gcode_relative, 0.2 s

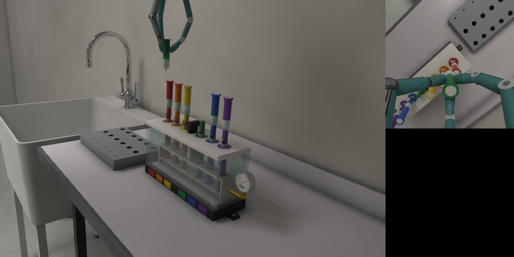R 504 -414 354, 0 4 -100, 100 6 1, 11, tips 0 -11 199, 11 6 198, -11 6 199. Base. Camera -128 -972 411, 77 56 -30, 60 -80 5

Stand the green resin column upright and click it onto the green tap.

G91 G1 X-5.2 Y-45.5 Z4.4 A0.5 B0.1 C-1.4 S0.0
